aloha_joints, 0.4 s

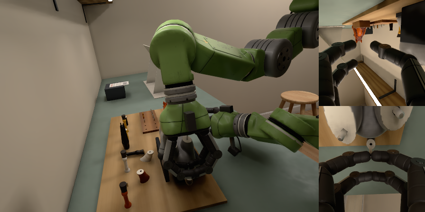R joints -14 26 35 50 147 131 -22, 611 -7 83, 4 26 -97, -99 14 0, 0, tips 18 -8 130, 18 7 130, -18 5 129, -18 -5 130. L joints -30 3 4 92 74 -50 -143, 494 -216 80, 37 -90 -22, 93 37 7, 21, tips 18 4 145, 18 -33 147, -18 -33 146, -18 106 125. Torso joints 688. Base. Camera 733 260 359, -24 -89 -38, -94 31 -12
[-0.528, 0.051, 0.065, 1.607, 1.286, -0.870, -2.499, 0.17, 0.018, 0.004, 0.145, 0.018, -0.033, 0.147, -0.018, -0.033, 0.146, -0.018, 0.106, 0.125, -0.236, 0.451, 0.611, 0.865, 2.557, 2.294, -0.380, 0.00, 0.018, -0.008, 0.130, 0.018, 0.007, 0.130, -0.018, 0.005, 0.129, -0.018, -0.005, 0.130, 0.688, 0.000, 0.000, 0.000]

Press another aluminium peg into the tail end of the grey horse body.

[-0.521, 0.056, 0.054, 1.582, 1.318, -0.877, -2.466, 0.17, 0.018, 0.005, 0.145, 0.018, -0.033, 0.147, -0.018, -0.033, 0.147, -0.018, 0.106, 0.125, -0.235, 0.453, 0.595, 0.866, 2.571, 2.273, -0.370, 0.00, 0.018, -0.001, 0.124, 0.015, -0.005, 0.123, -0.018, -0.006, 0.121, -0.018, 0.007, 0.122, 0.688, 0.000, 0.000, 0.000]
